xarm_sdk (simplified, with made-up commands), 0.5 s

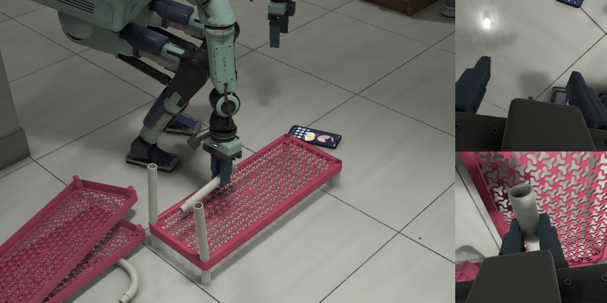R 284 -281 146, -3 -12 -99, 90 -45 2, 21. L 294 265 296, 0 0 -100, 0 -100 0, 94. Camera 756 -1550 1222, -27 76 -59, 95 32 -3
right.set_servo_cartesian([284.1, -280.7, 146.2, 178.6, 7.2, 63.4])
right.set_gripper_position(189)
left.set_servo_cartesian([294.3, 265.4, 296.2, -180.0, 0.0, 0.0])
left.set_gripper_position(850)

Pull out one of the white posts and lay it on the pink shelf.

right.set_servo_cartesian([279.9, -287.8, 99.8, 180.1, 13.6, 63.8])
right.set_gripper_position(0)
left.set_servo_cartesian([294.4, 265.4, 296.1, -180.0, 0.0, 0.0])
